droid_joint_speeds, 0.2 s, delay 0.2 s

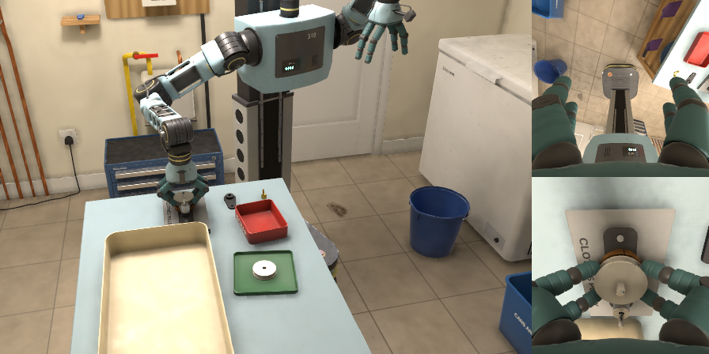R joints -37 57 41 107 65 -97 -74, 309 -533 41, 0 0 -100, 37 93 0, 41, tips 19 -28 113, 19 29 113, -19 29 113, -19 -28 112. L joints 142 -3 -125 52 -29 100 -46, 474 2 421, 0 0 -100, 0 -100 0, 112, tips 19 66 131, 19 -66 131, -19 -66 131, -19 66 131. Torso joints 670. Base. Camera 1460 -1008 859, -72 47 -52, 54 84 0

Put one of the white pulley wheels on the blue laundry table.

[0.00, 0.00, 0.02, 0.01, 0.00, -0.01, 0.00, 0.82, 0.000, 0.006, -0.003, 0.000, -0.009, -0.005, 0.000, -0.010, -0.004, 0.000, 0.010, -0.005, 0.00, 0.00, 0.00, 0.00, 0.00, 0.00, 0.00, 0.00, 0.000, 0.000, 0.000, 0.000, 0.000, 0.000, 0.000, 0.000, 0.000, 0.000, 0.000, 0.000, 0.000, 0.000, 0.000, 0.00]
